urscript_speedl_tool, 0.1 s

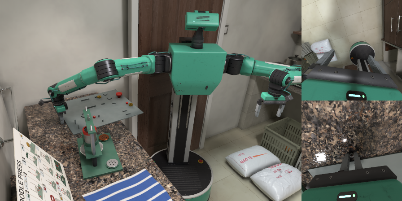R -517 802 1189, 0 100 0, -53 0 85, 15. L 640 625 1045, 0 100 0, -100 0 -7, 110. Base. Camera 814, 2 47 88, 100 -3 0

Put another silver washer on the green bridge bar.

speedl(in_tool([-0.005, 0.005, -0.048, 0.00, 0.00, 0.00]), a=5) # right
rq_move(226) # right
speedl(in_tool([0.000, 0.000, 0.000, 0.00, 0.00, 0.00]), a=5) # left
rq_move(0) # left
set_base([0.000, 0.000, 0.00])
